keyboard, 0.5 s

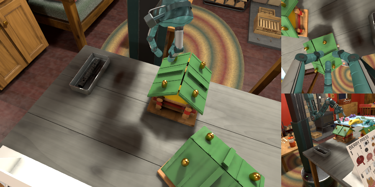R 85 355 390, 0 98 -19, -32 18 93, 27, tips 0 -22 152, 19 11 152, -19 11 152. Base. Camera 590, 2 82 57, 100 -2 0

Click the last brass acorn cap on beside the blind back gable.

esc
